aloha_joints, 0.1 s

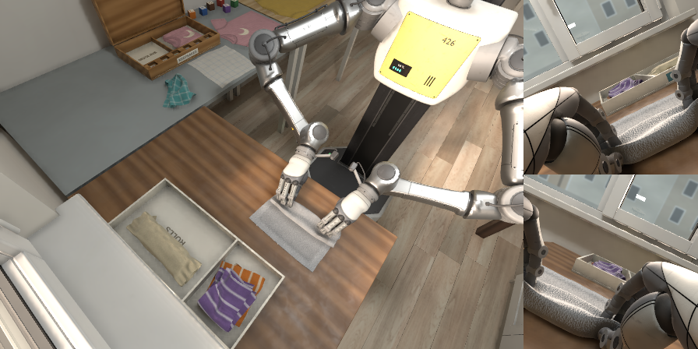R joints 65 46 -101 106 -14 -62 128, 676 -73 25, 45 23 -86, 89 0 47, 6, tips 18 45 131, 24 66 135, 7 68 134, -11 65 132. L joints 50 42 -81 106 -13 -62 107, 675 55 24, 45 -22 -87, -89 0 -46, 4, tips 18 -46 131, 24 -65 134, 7 -67 134, -11 -65 131. Torso joints 681. Base. Camera 1078 76 774, -46 -32 -83, -64 77 6
[0.871, 0.725, -1.410, 1.846, -0.235, -1.087, 1.875, 0.04, 0.018, -0.046, 0.131, 0.024, -0.065, 0.134, 0.007, -0.067, 0.134, -0.011, -0.065, 0.131, 1.134, 0.809, -1.767, 1.857, -0.248, -1.082, 2.229, 0.06, 0.018, 0.045, 0.131, 0.024, 0.066, 0.135, 0.007, 0.068, 0.134, -0.011, 0.065, 0.132, 0.681, 0.000, 0.000, 0.000]

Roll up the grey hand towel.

[0.865, 0.721, -1.407, 1.834, -0.262, -1.080, 1.883, 0.00, 0.018, -0.056, 0.127, 0.023, -0.056, 0.131, 0.007, -0.062, 0.132, -0.011, -0.063, 0.131, 1.136, 0.805, -1.771, 1.850, -0.259, -1.085, 2.237, 0.00, 0.018, 0.054, 0.128, 0.023, 0.056, 0.131, 0.007, 0.063, 0.133, -0.011, 0.063, 0.132, 0.681, 0.000, 0.000, 0.000]
